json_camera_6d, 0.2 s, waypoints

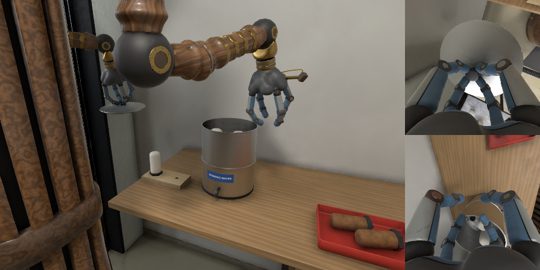R 244 -63 819, 23 84 48, -94 31 -10, 59, tips 0 -40 179, 39 0 179, 0 39 178, -39 0 179. L -413 -175 1178, 6 80 60, 61 45 -66, 27, tips 0 24 176, 23 0 176, 0 -23 176, -24 0 176. Camera 518, 0 -95 -31
{"right": {"position": [0.244, -0.063, 0.819], "rotation": [0.238, 0.434, -0.869, -0.944, 0.313, -0.102], "gripper": 0.059, "thumb": [0.000, -0.040, 0.179], "index": [0.039, 0.000, 0.179], "middle": [0.000, 0.039, 0.178], "ring": [-0.039, 0.000, 0.179]}, "left": {"position": [-0.413, -0.175, 1.178], "rotation": [0.794, -0.399, 0.459, 0.606, 0.450, -0.656], "gripper": 0.027, "thumb": [0.000, 0.024, 0.176], "index": [0.023, 0.000, 0.176], "middle": [0.000, -0.023, 0.176], "ring": [-0.024, 0.000, 0.176]}}

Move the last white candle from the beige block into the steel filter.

{"right": {"position": [0.204, -0.082, 0.844], "rotation": [0.231, 0.440, -0.868, -0.950, 0.294, -0.104], "gripper": 0.060, "thumb": [0.000, -0.040, 0.179], "index": [0.040, 0.000, 0.179], "middle": [0.000, 0.040, 0.179], "ring": [-0.040, 0.000, 0.179]}, "left": {"position": [-0.414, -0.175, 1.177], "rotation": [0.802, -0.394, 0.450, 0.595, 0.450, -0.666], "gripper": 0.013, "thumb": [0.001, 0.002, 0.162], "index": [-0.014, -0.005, 0.149], "middle": [0.004, 0.013, 0.151], "ring": [0.013, 0.000, 0.150]}}
